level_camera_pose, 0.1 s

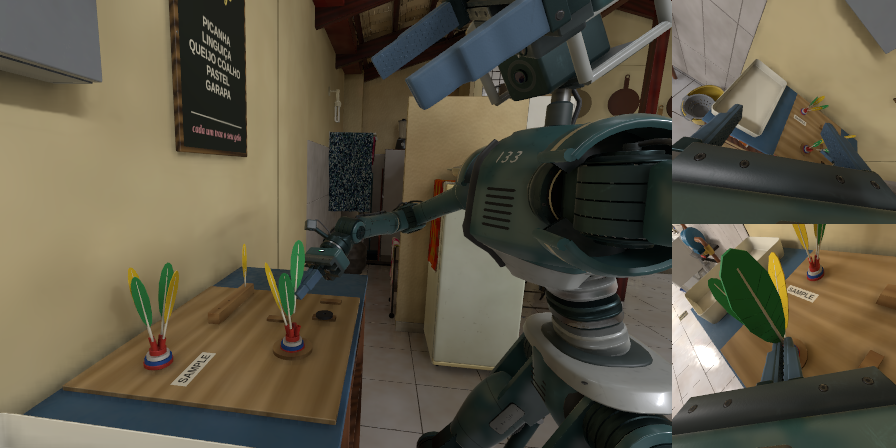R -73 272 720, -54 57 -62, -67 15 73, 3. L 49 -71 266, -81 57 14, -9 -36 93, 110. Base. Camera 396, 0 16 99, 100 -3 0
R482568430446557438433515573003 L512482316419557514491464593110 B500500500

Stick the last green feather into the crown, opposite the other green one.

R482570429447556437431515571004
